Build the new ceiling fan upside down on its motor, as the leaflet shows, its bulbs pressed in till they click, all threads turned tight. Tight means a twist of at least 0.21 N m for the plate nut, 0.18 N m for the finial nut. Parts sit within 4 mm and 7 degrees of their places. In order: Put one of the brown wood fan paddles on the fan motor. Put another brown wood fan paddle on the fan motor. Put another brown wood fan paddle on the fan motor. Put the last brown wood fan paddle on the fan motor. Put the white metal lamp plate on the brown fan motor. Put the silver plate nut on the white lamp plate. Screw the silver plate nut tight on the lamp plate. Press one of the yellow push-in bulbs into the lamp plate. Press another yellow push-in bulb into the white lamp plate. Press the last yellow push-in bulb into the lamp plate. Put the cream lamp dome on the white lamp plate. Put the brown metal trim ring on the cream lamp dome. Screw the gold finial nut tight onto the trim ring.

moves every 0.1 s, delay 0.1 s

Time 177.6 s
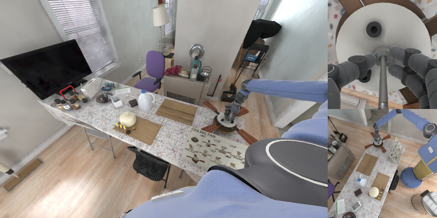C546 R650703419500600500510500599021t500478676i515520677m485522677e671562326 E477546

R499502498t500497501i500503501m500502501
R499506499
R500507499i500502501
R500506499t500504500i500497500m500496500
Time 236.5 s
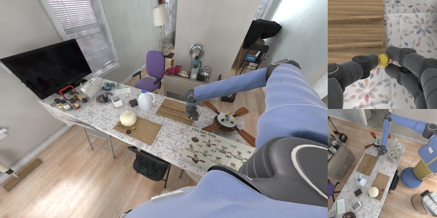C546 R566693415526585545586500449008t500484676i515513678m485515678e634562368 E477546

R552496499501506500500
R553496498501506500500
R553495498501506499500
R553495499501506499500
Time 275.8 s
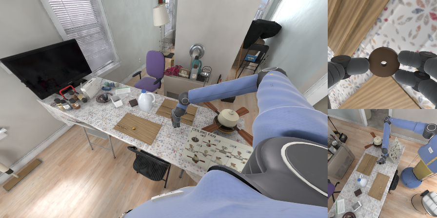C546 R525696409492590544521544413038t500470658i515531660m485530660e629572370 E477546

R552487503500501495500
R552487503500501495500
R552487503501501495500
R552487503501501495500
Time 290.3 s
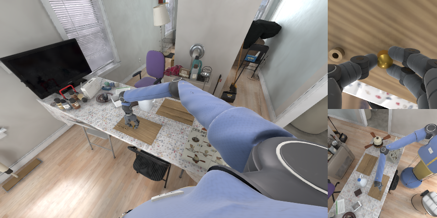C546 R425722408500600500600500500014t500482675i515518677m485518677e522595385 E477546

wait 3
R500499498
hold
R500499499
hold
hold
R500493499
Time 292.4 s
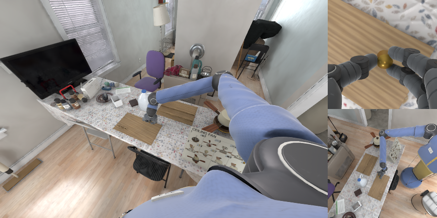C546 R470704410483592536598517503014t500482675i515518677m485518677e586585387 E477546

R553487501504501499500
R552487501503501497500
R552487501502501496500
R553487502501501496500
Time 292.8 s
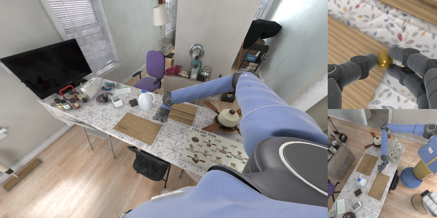C546 R493699411484589543599516503014t500482675i515518677m485518677e608579380 E477546

R552486502500501496500e541484480
R552487501500501495500e538482481
R552487501500501495500
R552487501500501495500
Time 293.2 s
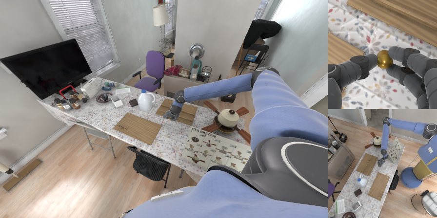C546 R513695412489589544599511502014t500482675i515518677m485518677e626572372 E477546

R552487501500501495500
R552487501501501495500
R552487501501501495500
R552487501500501495500e533487471
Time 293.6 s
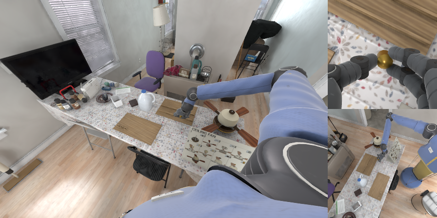C546 R539689413496589545600504501014t500482675i515518677m485518677e642567360 E477546

R552486502500502495500e530487471
R552486502501502495500e531490468
R552487501501501495500e530491466
R552487501500501495500e528492466
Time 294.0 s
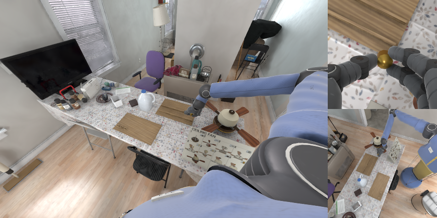C546 R563684415503589545600497499014t500482675i515518677m485518677e656562347 E477546

R552487501500501496500e527492464
R553487501499501496500e524491465
R553487502498501497500
R552486502496501498500
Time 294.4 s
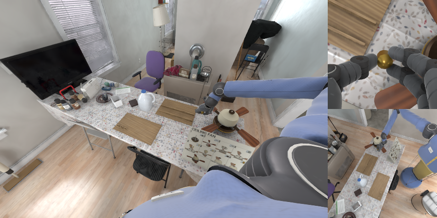C546 R586679416509589545600491498014t500482675i515518677m485518677e668558332 E477546

R552487501494501499500
R553487502492501500500
R554488503489500502500
R553488503487500503500
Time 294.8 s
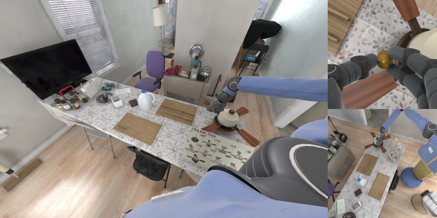C546 R610674417511593536599490498014t500482675i515518677m485518677e676555318 E477546

R553488503486500503500
R553488504486500504500
R552489503485501504500
R547493502487501503500
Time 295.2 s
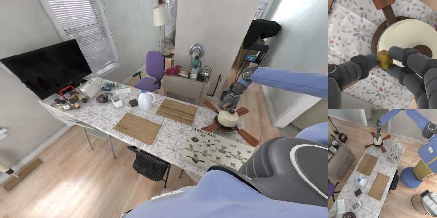C546 R633670419504599517600496500013t500482675i515518677m485518677e678554313 E477546

R538497502489500502500
R522503500493500501500
R507508500
R500506498
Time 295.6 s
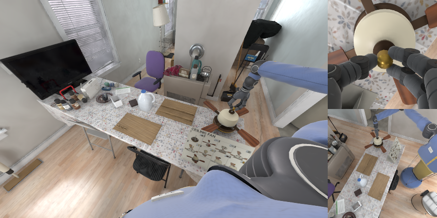C546 R650670419499600500600501500013t500482675i515518677m485518677e676554317 E477546

hold
hold
hold
Ri500484494
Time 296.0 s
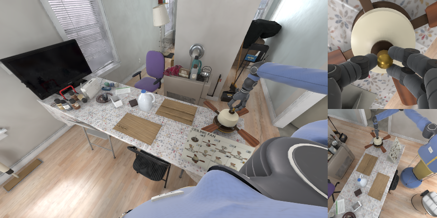C546 R650672419500600500600500500013t500482675i515518677m485518677e675554318 E477546

hold
R499498499
R498498499
hold
hold
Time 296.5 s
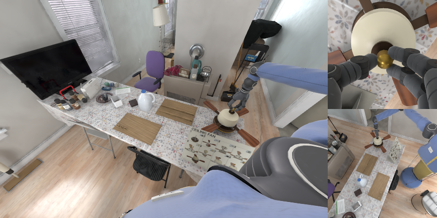C546 R650672419500600500600500500013t500482675i515518677m485518677e675554318 E477546

hold
R499499498
R499500498
hold
R499498498
hold
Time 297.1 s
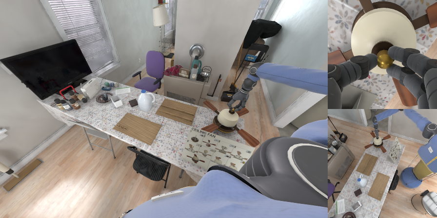C546 R650673419500600500600500500013t500482675i515518677m485518677e675554318 E477546

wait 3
R499500498
R499503498
R500505498
R500504499
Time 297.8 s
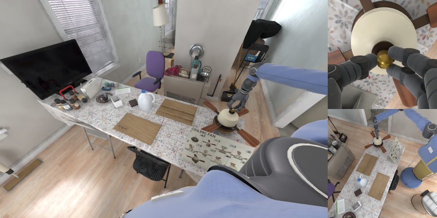C546 R650674419500600500600500500013t500482675i515518677m485518677e675555318 E477546

R499502499
hold
hold
R499500498500508501500
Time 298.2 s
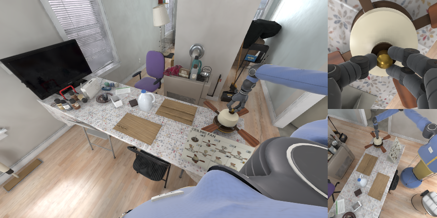C546 R650675419500600500600500500013t500481675i515517677m485517677e675555319 E477546

R499500499500517500500
R499500499500529500500
R499500499500539500500
R500499499500544500500
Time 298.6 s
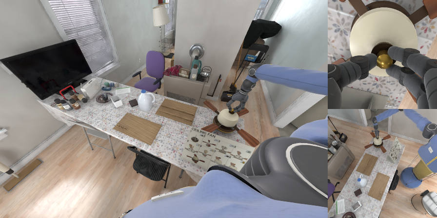C546 R650675419500600500597500475013t500481675i515517677m485517677e675555319 E477546

R500499499500547500500
R500499498500548500500
R500499498500547500500
R500499498500547499500
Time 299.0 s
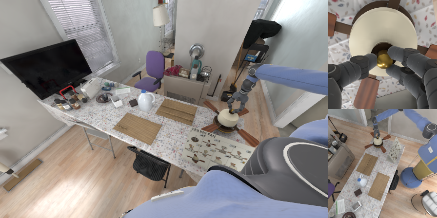C546 R650675420500600500559500419013t500481675i515517677m485517677e675555320 E477546

R499499498500547499500
R499499497501547500500
R499499497501547500500
R499499497500547500500
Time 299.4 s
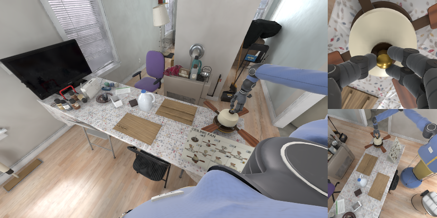C546 R650675420500600500492500400013t500481676i515517677m485516677e675555319 E477546

R499499497500546500500
R499499498500546500500
R499499498500547500500
R499499497499546500500
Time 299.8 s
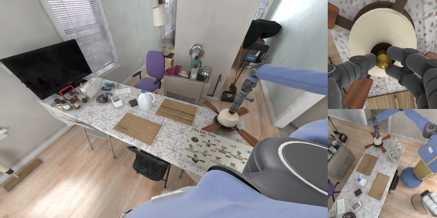C546 R651675419500600500429500430013t500480676i515516677m485516677e675555319 E477546

R498499497499547499500
R498499497500547499500i500487494m500490496
R498498497500547500500
R498498497500546500500
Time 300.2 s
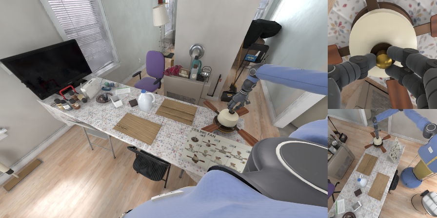C546 R651675419500600500400500493013t500480676i515516677m485516676e675555319 E477546

R498498497500547500500
R497498497500547500500
R497498497500547500500
R497498498500547500500
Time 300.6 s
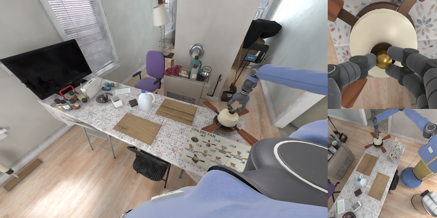C546 R651675419500600500420500560013t500480676i515516677m485516676e675555318 E477546

R497498498500546500500
R497498498500546500500
R497498498500547500500
R497498498500547500500
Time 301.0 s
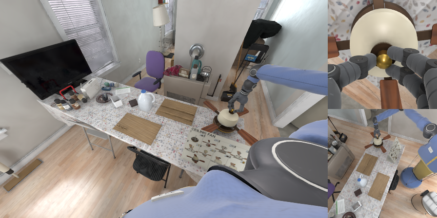C546 R650675419500600500478500597013t500481676i515517677m485516676e675555318 E477546

R497498499500546500500
R497498499500546500500
R497498499500545500500
R498498499500538500500
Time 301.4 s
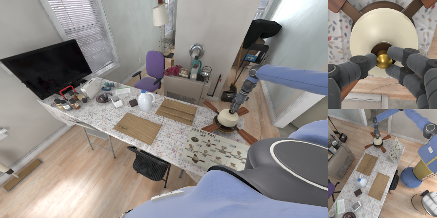C546 R650675418500600500539500592013t500481676i515517677m485516677e675555318 E477546

R498498499500527500500
R498498499500515500500
hold
R498498499500501501500
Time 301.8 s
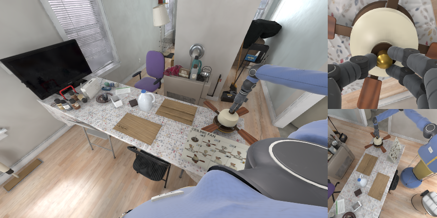C546 R650675419501600500579499561013t500481675i515517677m485516677e675555318 E477546

hold
Rm500490497
Rt500508497i500493498m500495499
R499498499500499500500t500499500i500500501m500500501
R499498499500494500500t500498500i500501500m500501500
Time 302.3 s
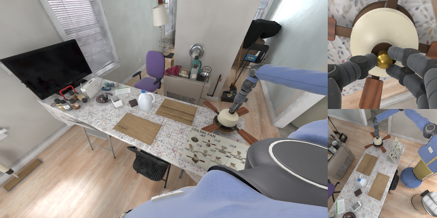C546 R650675419500600500580500560014t500481676i515518677m485517677e675555319 E477546

R499498499500487500500t500498500i500502500m500502500
R499499498500475500500m500502499
R500499498500463500500
R500498498500457501500i500500499
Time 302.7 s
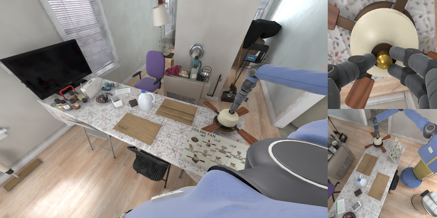C546 R650675419500600500566500575019t500478676i515520678m485520677e675555319 E477546

R500497499500455501500
R500497499501453500500
R500498499501453500500m500499500
R500499499500453500500
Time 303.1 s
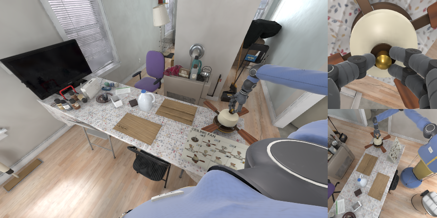C546 R650675419500600500494500600020t500478676i515520677m485520677e675555318 E477546

R500498499500453500500
R500498499500453500500t500501499
R500498499500453500500
R499498499500453500500
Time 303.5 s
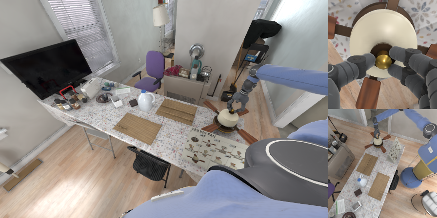C546 R651675419500600500430500571020t500478676i515520677m485520677e675555318 E477546

R499498500500453500500
R499498500500453500500
R499498500500453501500
R499498499500453501500t500502500
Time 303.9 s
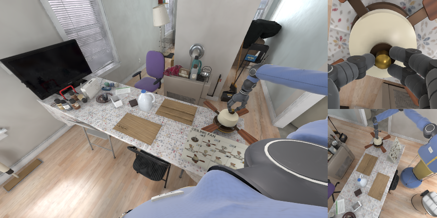C546 R651675419500600500400500508020t500477675i515520677m485519677e675555319 E477546

R498498499500453500500
R498498499501452500500
R498498499501452500500
R498498499500453500500t500503499
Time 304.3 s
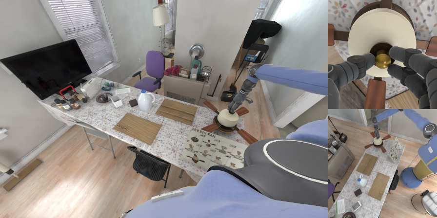C546 R651675419500600500420500440020t500477676i515520677m485519677e675555319 E477546

R498498499500453500500
R499499498500453500500
R499498498500453500500t500503499
R498498498500453501500
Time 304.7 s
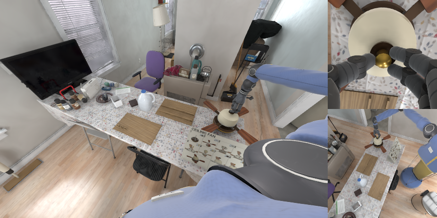C546 R650675419500600500479500402019t500478676i515520677m485519677e675555319 E477546

R498498498500453501500
R499498498500453500500
R499498498501453500500
R499498498501453500500
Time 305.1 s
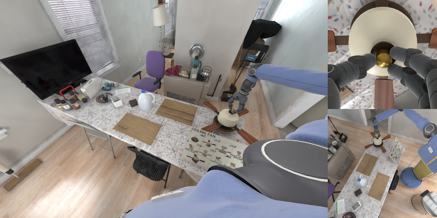C546 R650675419500600500548500412019t500479675i515521677m485519677e675555319 E477546

R499498497500453500500i500499500
R499498497500453500500
R499498498500454501500t500501499
R499498499500459501500
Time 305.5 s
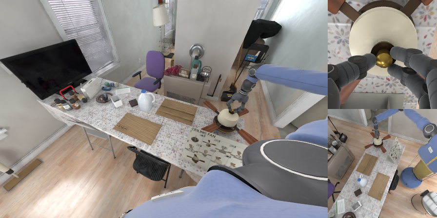C546 R650675419500600500594500465019t500479675i515521677m485519677e675555319 E477546

R499498499500469500500i500498500
R500498498500480500500
R500498498500489500500t500500501
R500498498500495500500
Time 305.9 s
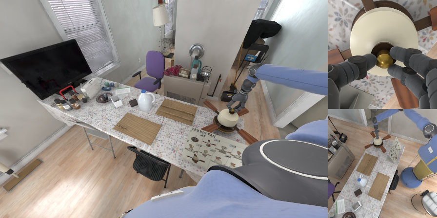C546 R650675419500600500600500506018t500479675i515520677m485520677e675555319 E477546

R499499498500499500500t500507498i500494498m500495499
Rt500514494i500489496m500490496
Rt500515494i500488496m500489496
R499498499500503500500t500515494i500487496m500489497
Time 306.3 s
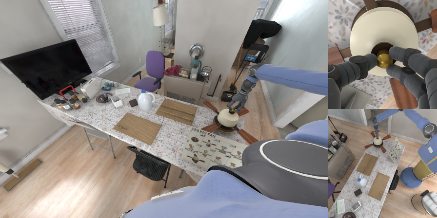C546 R650675419500600500600500509015t500481675i515519677m485517676e675555319 E477546

R499498499500510500500
R499498499500520500500t500515494i500487496m500489497
R499498499500532500500m500489496
R500498499500541500500t500517493i500486495m500489496
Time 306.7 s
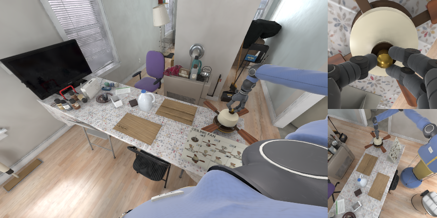C546 R650675419500600500599500486014t500481675i515519677m485516677e675555319 E477546

R500498499500545499500
R500498499500547499500
R500498499501547500500
R500498498501547500500
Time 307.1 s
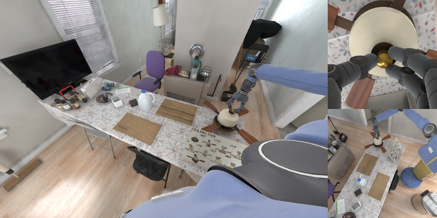C546 R650675419500600500568500426013t500481675i515518677m485516676e675556319 E477546

R500498498500547500500
R500498498500548500500
R499498498500548500500
R499498497500547499500
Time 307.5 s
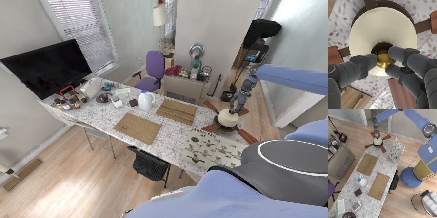C546 R650675420500600500502500400013t500481675i515518677m485516676e675555319 E477546

R499498497500547499500
R499498497500547500500
R499498497500547500500
R499498497500547500500
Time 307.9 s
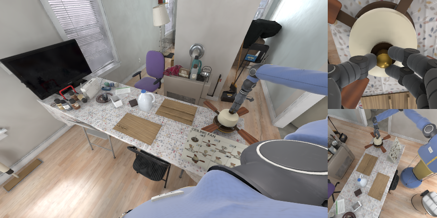C546 R651675419500600500436500423013t500481675i515518677m485515676e675555319 E477546

R499498497500547500500
R498498497499547500500
R498498497499548500500
R498498497500548500500
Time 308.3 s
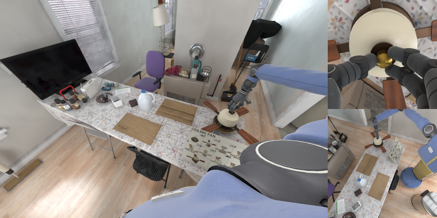C546 R651675419500600500401500485013t500481675i515518677m485515676e675555319 E477546

R497498496500547500500
R497498497500547500500
R497498497500547500500
R497498497500547500500
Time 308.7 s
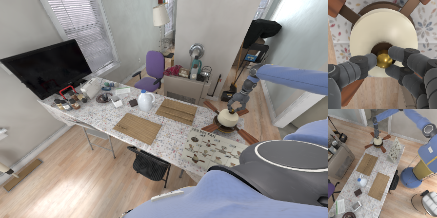C546 R651675419500600500416500554013t500481675i515518677m485515676e675555318 E477546

R496498498500547500500
R496498498500547500500
R496498498500548500500
R496498499500547500500
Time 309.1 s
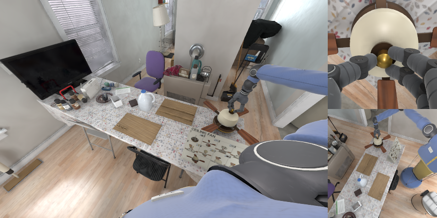C546 R651675419500600500472500596013t500481675i515518677m485516676e675555318 E477546

R497498499500547500500
R497498499500547500500
R497498499500546500500
R497498500500544500500
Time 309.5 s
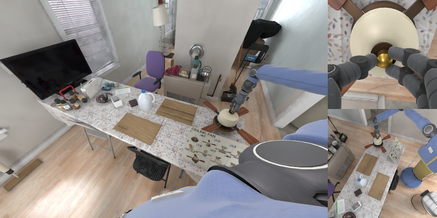C546 R650675418500600500534500594013t500481675i515518677m485516676e675555318 E477546

R497498500500536500500
R498498500500525500500
R498498500500513500500
Rt500518492
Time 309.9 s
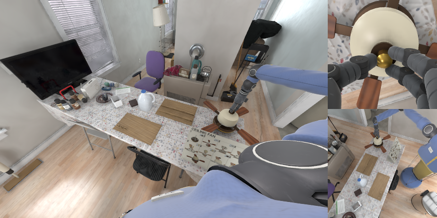C546 R650675419500600500579500561013t500481675i515518677m485516676e675555319 E477546

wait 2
Rt500511495i500492497m500494498
R499498499500498500500t500502500i500499500m500499500
R499498499500491500500t500499500i500501500m500501500
R499499499500483500500t500498500i500502500m500502500
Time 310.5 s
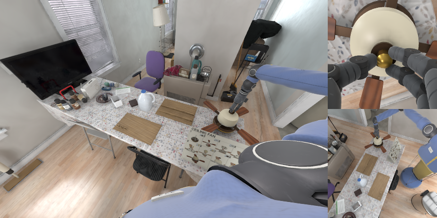C546 R650675419500600500580500560015t500481675i515519677m485516677e675555319 E477546

R499499499500471501500
R499498499500460501500
R500498499501455500500
R500498499501453500500
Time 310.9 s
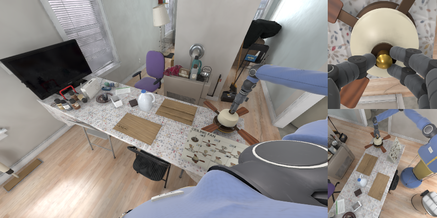C546 R650675419500600500548500587019t500478676i515521677m485519677e675555319 E477546

R500498499500453500500
R500498499500453501500m500499499
R500498499500453501500
R500498499500453500500t500501499
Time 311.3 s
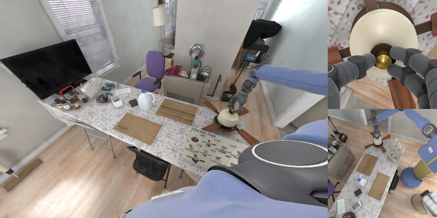C546 R650675419500600500479500598019t500478676i515521677m485519677e675555319 E477546

R499498499500453500500
R499498499500453500500
R499498499501452500500
R499498500501453500500
